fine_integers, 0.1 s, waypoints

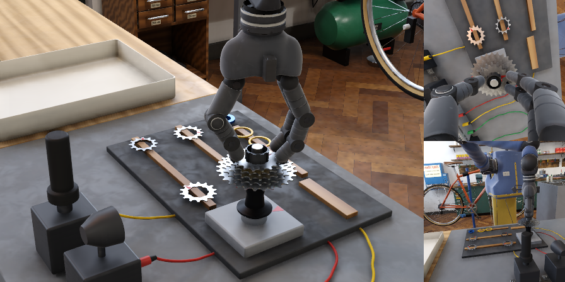R 867 -166 157, 0 0 -100, -88 47 1, 42, tips 0 -31 176, 15 33 178, -15 33 178. Camera 1470 461 630, -56 -68 -47, -78 63 1
86680,-16622,15717,16133,-26939,-93,4181,0,-3116,17647,1517,3312,17807,-1517,3319,17809

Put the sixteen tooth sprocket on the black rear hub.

86668,-16625,15522,16290,-26833,-65,2719,0,-3017,17747,1517,3311,17907,-1517,3319,17908
